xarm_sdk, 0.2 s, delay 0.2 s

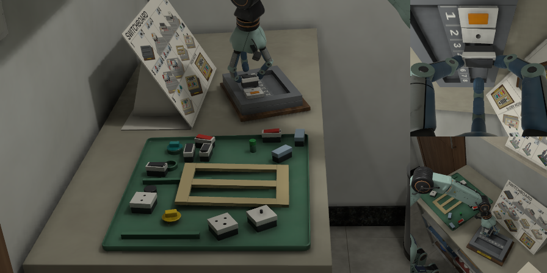R 445 -393 91, 8 -26 -96, 97 -20 13, 41, tips 0 -32 147, 28 17 146, -18 11 143. Base. Camera 293 1327 770, 15 -88 -45, -99 -12 -9
arm.set_servo_cartesian([445.2, -393.0, 91.2, 172.1, 13.6, 76.8])
arm.set_gripper_position(247)
arm.move_thumb(0.0, -32.2, 146.7)
arm.move_index(28.3, 16.9, 146.5)
arm.move_middle(-17.8, 10.5, 143.2)
base.move(0.0, 0.0, 0.0)

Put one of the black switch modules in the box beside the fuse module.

arm.set_servo_cartesian([444.6, -392.1, 71.9, 173.4, 11.4, 77.0])
arm.set_gripper_position(155)
arm.move_thumb(0.0, -22.7, 144.2)
arm.move_index(20.2, 4.7, 142.4)
arm.move_middle(-17.7, 10.5, 143.3)
base.move(0.1, -0.1, 0.0)
